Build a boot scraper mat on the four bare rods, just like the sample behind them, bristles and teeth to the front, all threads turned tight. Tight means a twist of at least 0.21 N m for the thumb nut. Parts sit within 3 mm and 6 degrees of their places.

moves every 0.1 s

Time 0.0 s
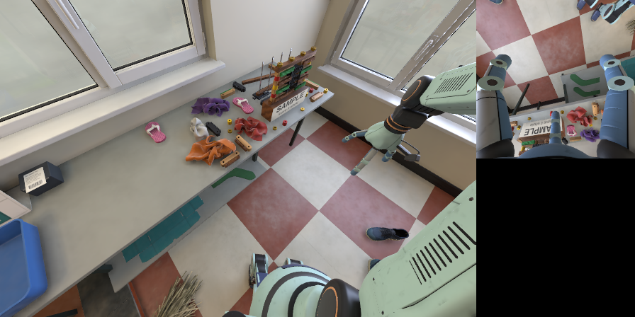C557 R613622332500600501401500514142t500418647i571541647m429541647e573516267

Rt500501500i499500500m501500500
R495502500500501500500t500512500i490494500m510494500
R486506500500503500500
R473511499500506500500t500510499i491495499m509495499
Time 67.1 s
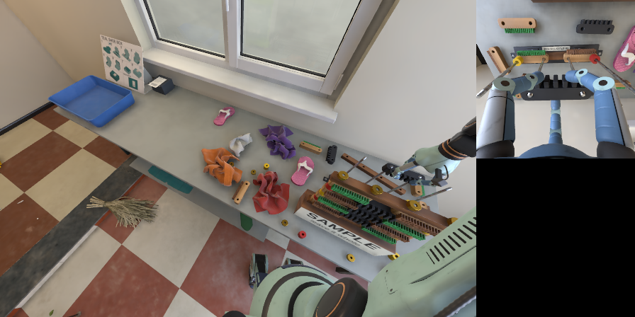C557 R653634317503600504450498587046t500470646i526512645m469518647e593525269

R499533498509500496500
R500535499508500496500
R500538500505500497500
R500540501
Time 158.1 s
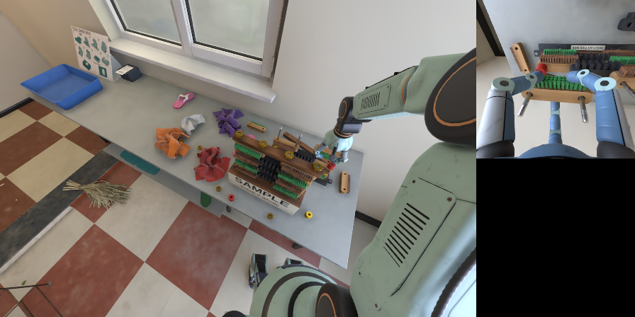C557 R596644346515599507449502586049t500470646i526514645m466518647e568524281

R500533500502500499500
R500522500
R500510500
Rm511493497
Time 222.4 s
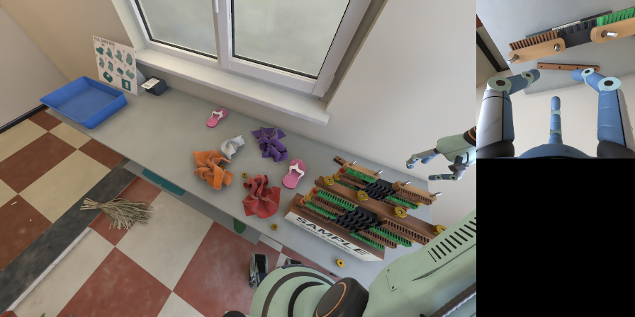C557 R661622320501600501470499595057t500463647i532519646m468519646e598529271

R502533531500528500500
R503538526500529500500
R503541522501529500500
R503543520501529500500
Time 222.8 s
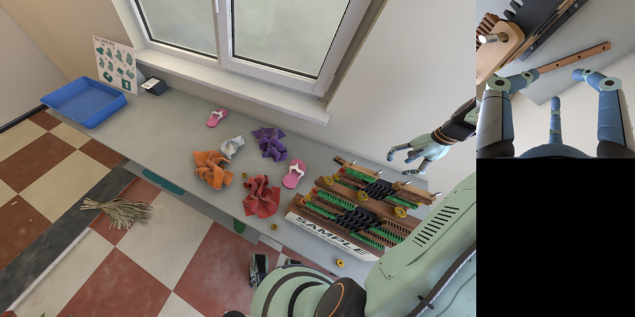C557 R662640334500600500518500598059t500462647i533519646m468518646e604541280

R504544518500528500500
R504545518500527500500
R503547519501525500500
R503548518501523499500
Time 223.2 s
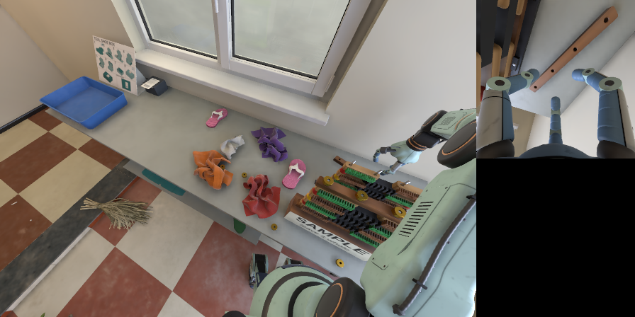C557 R664660343500600500556501583059t500462647i533519646m468518646e609557288

R503545514500518499500
R502541510500511500500
R501530506501505500500
R501517503
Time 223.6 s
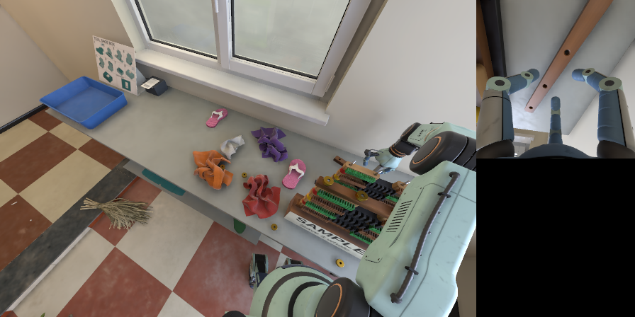C557 R665677347499600499571501571059t500462647i533519646m468518646e612572293

R500507501
R500503500
hold
hold
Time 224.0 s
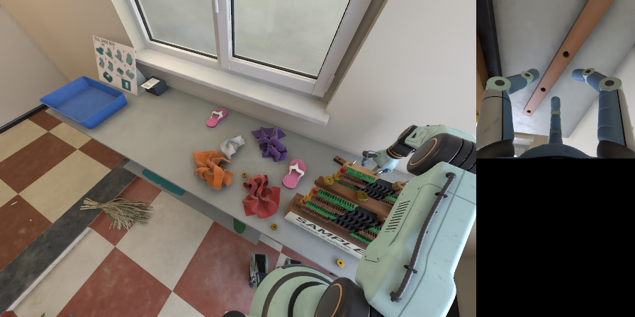C557 R665679347500600500571500571059t500462647i533519646m468518646e612573293

R500506500500501500500
R500514501
R500518502
R500518501t500506500i496497500m505497500
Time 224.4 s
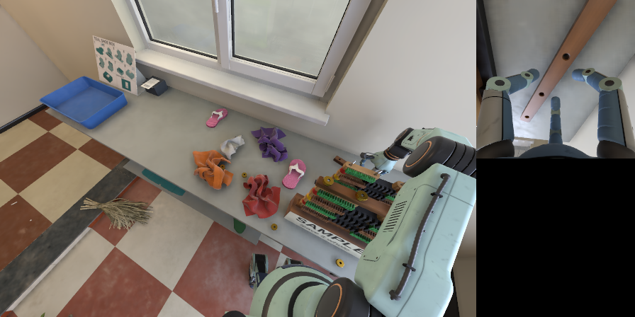C557 R665684348500600500571500570059t500462647i533519646m468518646e613577294

R500514500t500512500i490494500m510494500
R500510500t500512500m510494500
Rt500510500i490494500m509495500
Rt500499500i496498500m501499500
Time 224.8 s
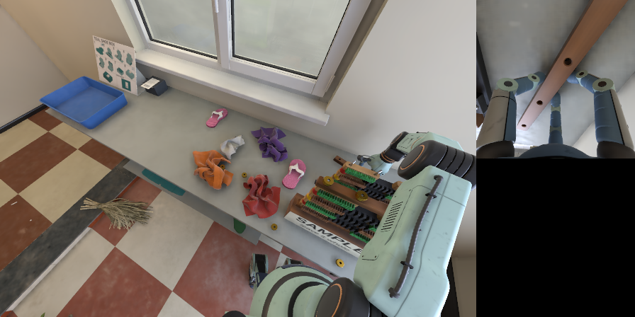C557 R665689348500600500571500570038t500473647i523514647m477514647e613581295

Rt500499499i496497500m498500500
Rt500505498i498498499m503497499
Rt500510497i494495497m508495497
Rt500511497i493495496m510494496
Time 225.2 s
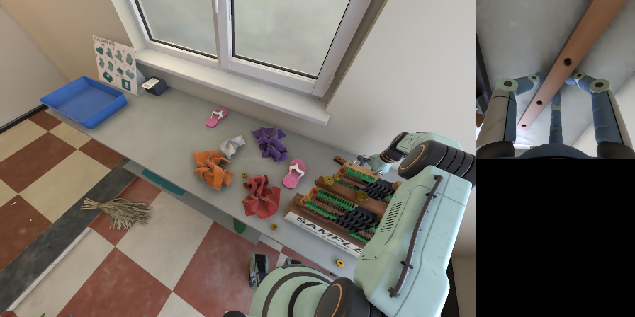C557 R665689348500600500571500570033t500473647i519513646m480513646e613581295

Ri494494497m507494497
Rm503494498
Ri498494499
Rm501494499
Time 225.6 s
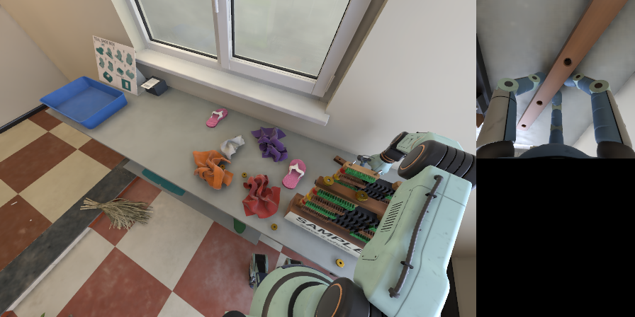C557 R665689348500600500571500570030t500473647i517513645m483513645e613581295

hold
hold
R500490499
R500478498
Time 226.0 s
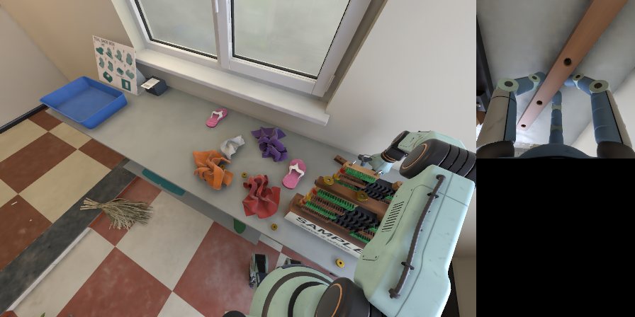C557 R665686348500600500571500570030t500473647i517513645m482513645e613579294

R500460496i499493499m501493499
R499446493
R499439491
R498437489
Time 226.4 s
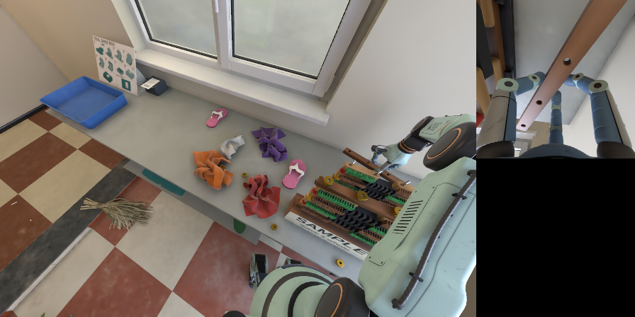C557 R665662344500600501571500570030t500473647i517512646m482512646e610563290

R498436488i500494499m500494499
R498437488499501500500
R499437489499502500500
R499439489500506500500
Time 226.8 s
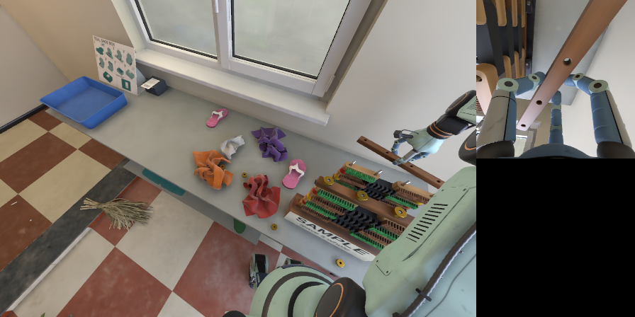C557 R664638340501600500572499569030t500473647i518512646m482512646e605545283

R499448490500517500500
R498458492499529501500
R498467494499535501500
R498471494500537500500
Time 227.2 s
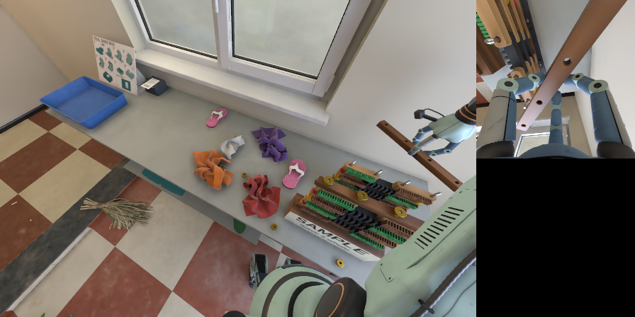C557 R663619336500600500593500537030t500473647i518512646m482512646e601537278

R496476493500537500500
R494479493500537500500
R493482493500538500500
R491486491500538500500
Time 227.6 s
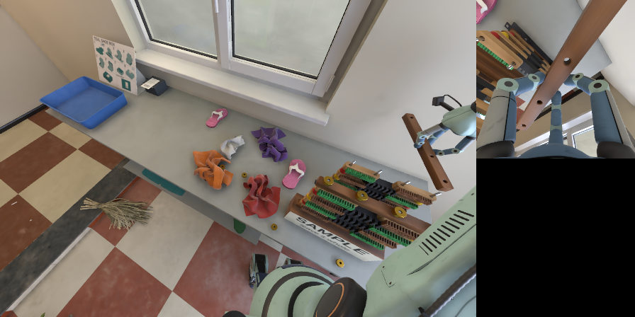C557 R660608333501600501596500474030t500473647i518512646m482512646e598532274

R489489489500538500500
R488490489500537500500
R488493488500537500500
R487496487500538500500
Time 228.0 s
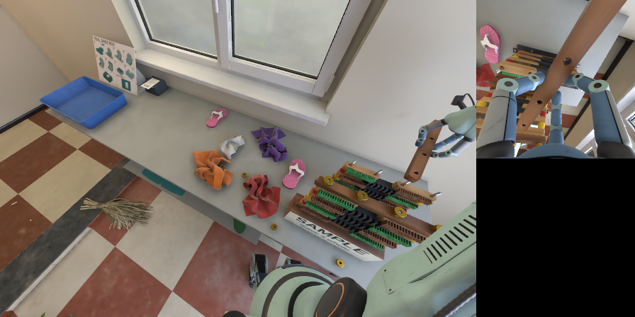C557 R655605328501600501567500426030t500473647i518512646m482512646e592525270

R486499486500538500500
R486501485500538500500
R487504483500538500500
R487508483500537500500
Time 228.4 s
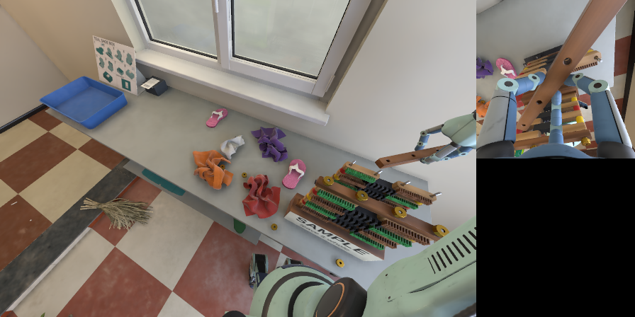C557 R649607321501600501515501401030t500473647i518512646m482512646e587520265

R486511482500537501500
R484514482500536501500
R484516483500531500500
R484516485500526500500
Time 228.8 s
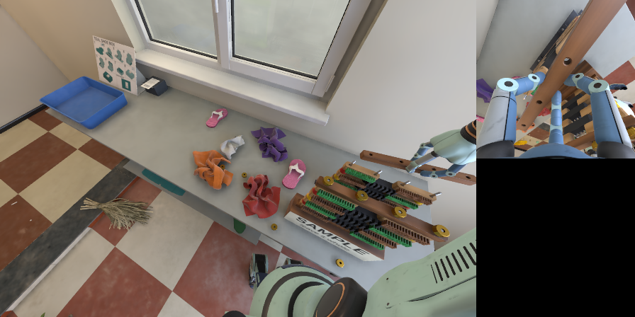C557 R643612314501600501470501405030t500473647i518512646m482512646e582516261

R487513488500518500500
R492509492500509500500
R496504497
R499501499500501500500
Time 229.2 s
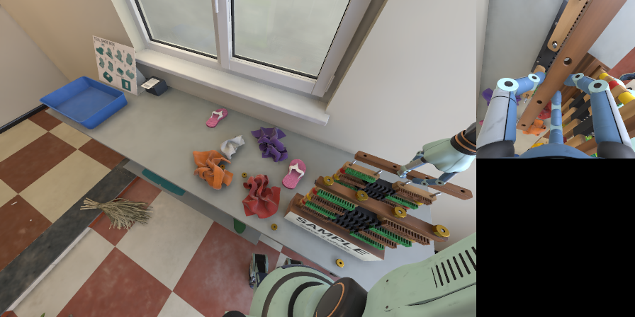C557 R639617310501600501453502412030t500473647i518512646m482512646e580514259

R500500500
hold
R500500501
R502502504
R504505508
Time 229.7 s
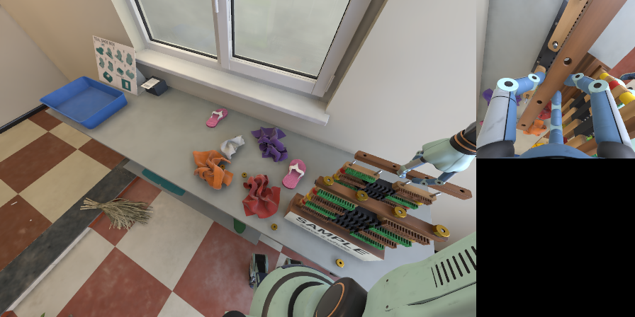C557 R640617311501600501453502412030t500473647i518512646m482512646e580515259

R505510509
R504513509501500500500
R503516506
R502516504
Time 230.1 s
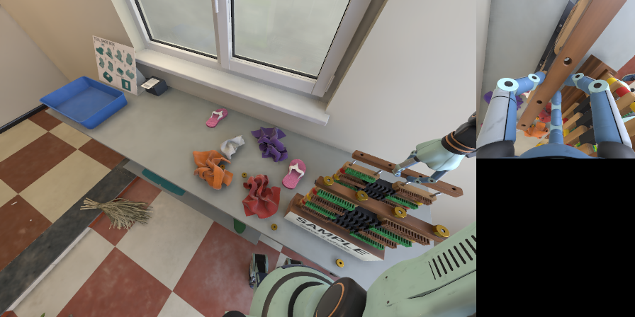C557 R641621314501600502453502412030t500473647i518512646m482512646e584518263

R500513501
R499508500
R499505499
R499504498
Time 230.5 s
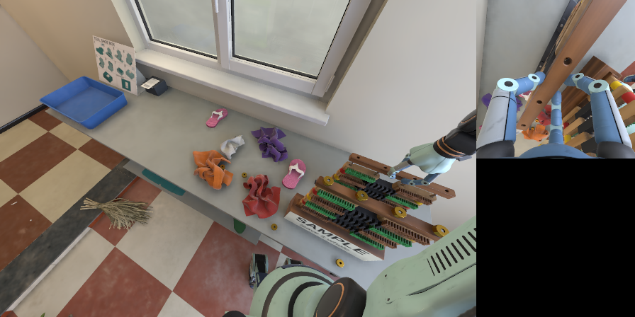C557 R641627315501600502453502412030t500473647i518512646m482512646e585519264

R501503500
R502502502
R501502502
R499502500
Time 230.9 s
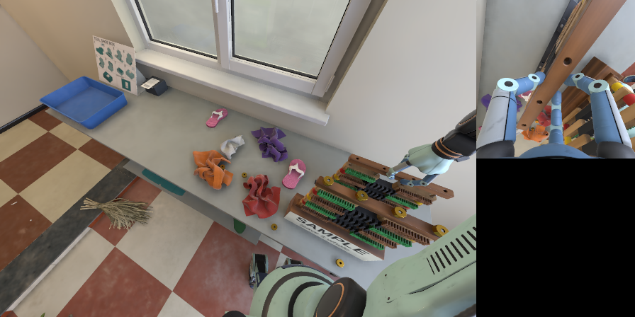C557 R642628315501600502453502412031t500473647i518512646m482512646e586519265

hold
hold
hold
R500506500
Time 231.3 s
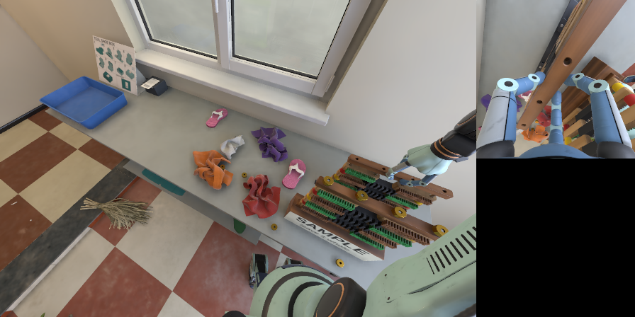C557 R642629315501600502453502412031t500473647i518512646m482512646e586519265

R500512500
R500513500
R500511500
R500508499
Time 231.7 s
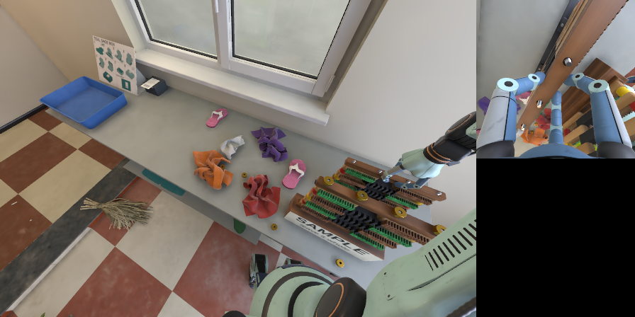C557 R641634315501600502453502412031t500473647i518512646m482512646e587521267

R500505500
R500503500
Rt500508497i499496499m500496499
Rt500503499i500498500m500498500
Rt500499500i501501500m499501500
Rt500497500i503501500m497501500
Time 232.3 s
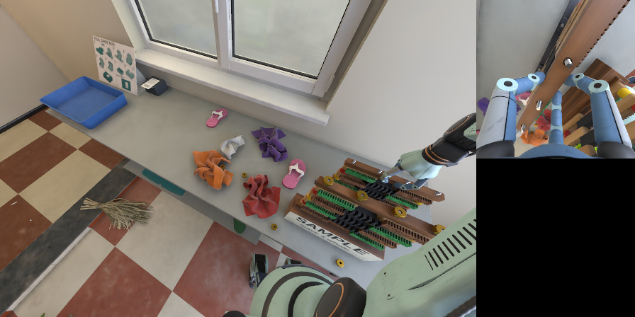C557 R642635315501600502453502412032t500472647i518513646m482513646e588521267

Rt500495500i505502500m495502500
Rt500494499i510504500m490504500
Rt500498500i508503501m492503501
hold
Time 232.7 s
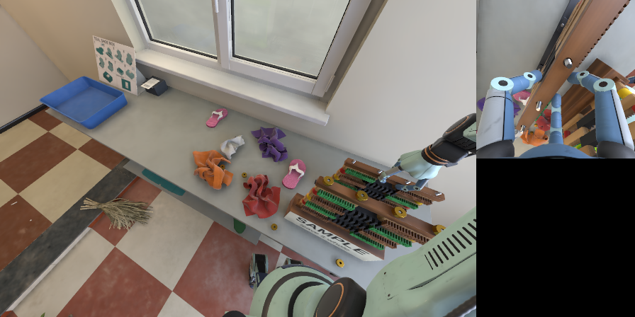C557 R642635315501600502453502412047t500466647i526516646m474516646e588522267

Ri502500501
Rt500501500m499500500
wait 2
R500494500
R499487500t500502500i499499500m501499500
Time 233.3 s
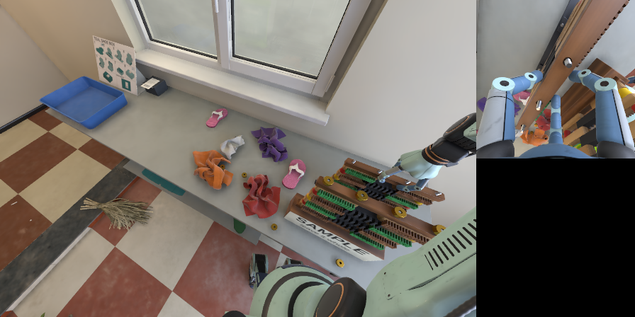C557 R641634315501600502453502412048t500468647i528516647m472517647e588521267

R496474501t500505498i494496498m505497498
R490463503500498501500t500501500i499499500m500499500
R476464508500491500500m500500501
R463474513500483500500
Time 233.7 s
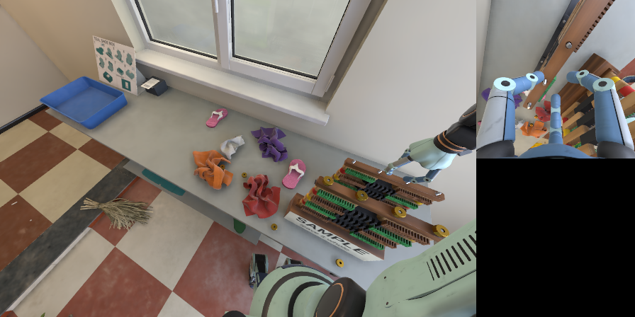C557 R636621317501600502458503409044t500470647i525515647m473515646e580516262

R457486515499476500500
R457496514499471500500
R459503514500468500500
R461507513500467500500
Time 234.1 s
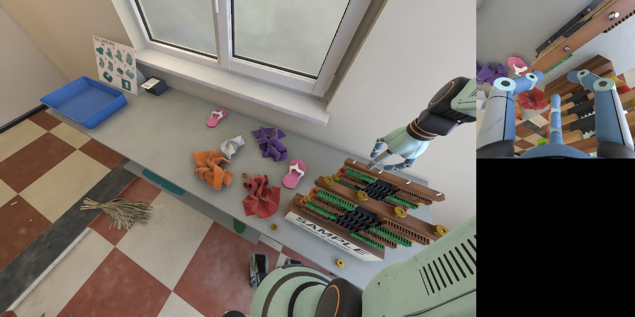C557 R617618323501600502499502400045t500469647i526515647m473516647e572513260

R464509512499467501500
R466511512500467501500
R467512511500466500500
R469512510500466500500
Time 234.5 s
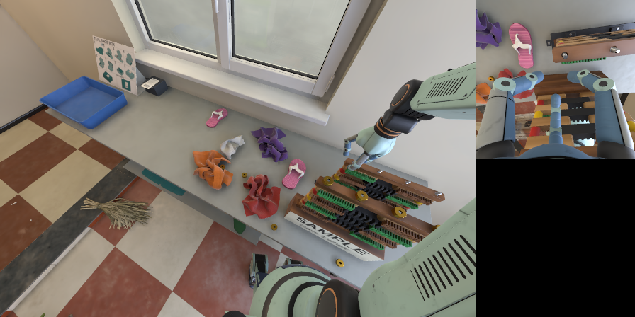C557 R602622328501600501548501412045t500469647i526515647m473516647e568513262

R470513510500466501500
R471515510500466501500
R472516510500466500500
R473516509500466500500
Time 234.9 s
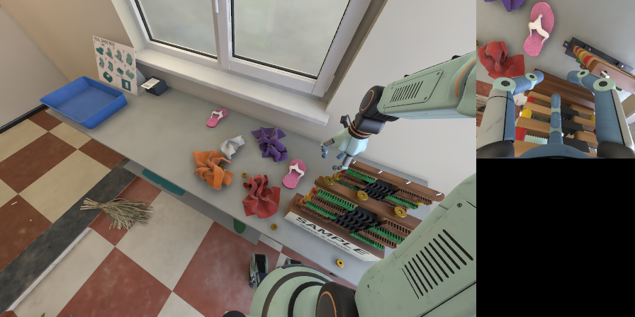C557 R589629333501600501586500448045t500469647i526515647m473516647e565514266

R473517508500466500500
R474518508500466501500
R474519508499465501500
R474519509500465500500
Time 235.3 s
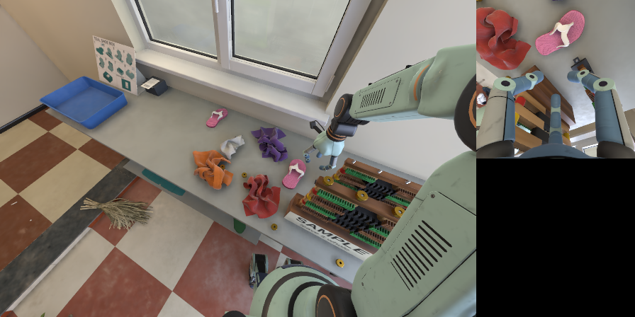C557 R577637336501600500600499499045t500469647i526515647m473516647e563517272

R473520510500466500500
R473520510500466501500
R473521511500466501500
R473522512500466500500
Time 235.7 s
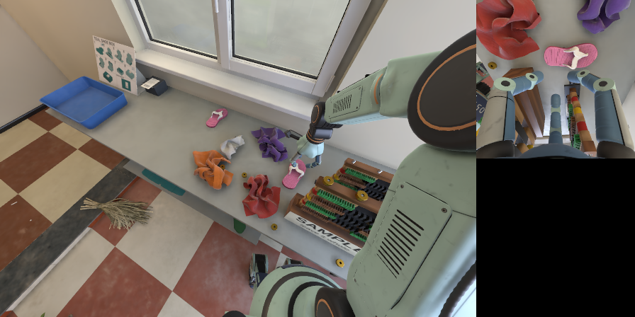C557 R565646341500600500587499549045t500469647i526515647m473516647e559522279

R471523513500467500500
R470523515500468501500
R468525516500468501500
R467526516500470501500
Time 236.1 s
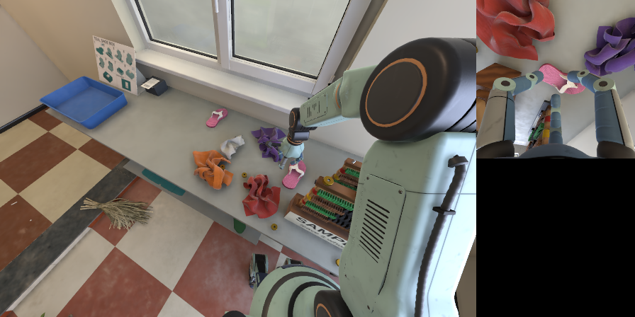C557 R552656347501600500553500585045t500469647i526515647m473516647e554529289

R468526515500475500500
R471523514500481500500
R479516510501488501500
R488510506501494501500
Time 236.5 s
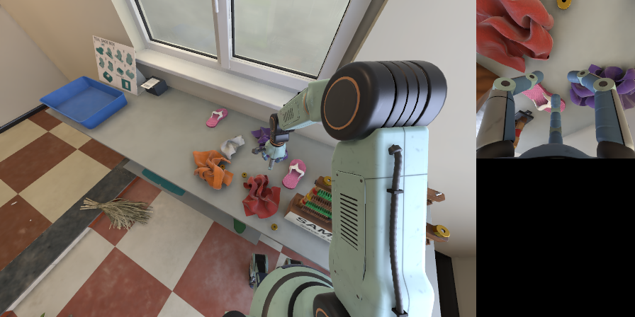C557 R540666353501600500525500597045t500469647i526515647m473516647e548538296

R494505502
hold
R500499500500500500500
hold
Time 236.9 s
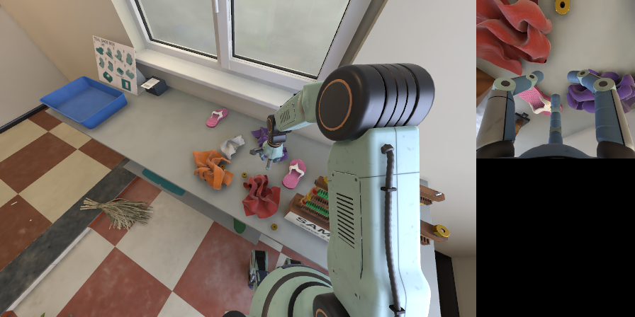C557 R538667353500600500523500597045t500469647i526515647m473516647e547539297

hold
hold
B498504500
B495511500
B492519500
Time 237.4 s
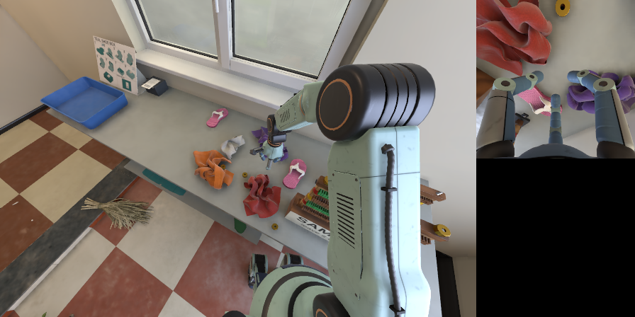C557 R538667353500600500523500597045t500469647i526515647m473516647e546539297

B490525500
B489529501
B488531501
B487531500
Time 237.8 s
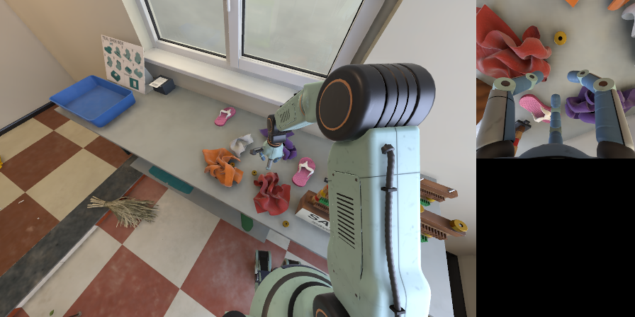C557 R538667353500600500523500597045t500469647i526515647m473516647e547539297

R500500500 B488529500
B490524500
B493518500
B496511500
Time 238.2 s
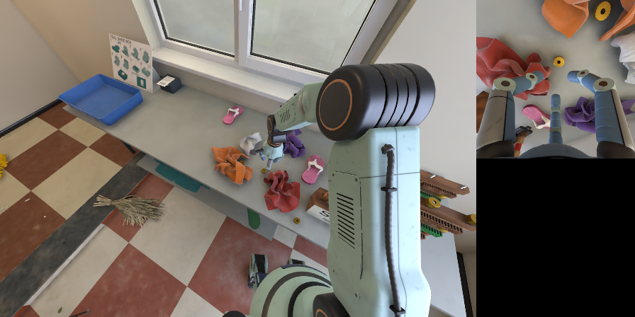C557 R538667353501600500523500597045t500469647i526515647m473516647e547539297

hold
hold
hold
hold
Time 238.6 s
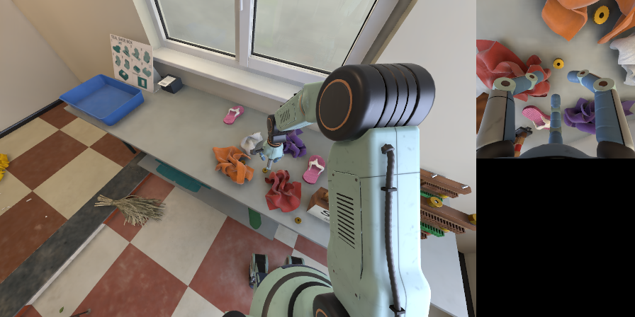C557 R538667353500600500523500597045t500469647i526515647m473516647e546539297

hold
R500507501
R500514502
R500522501
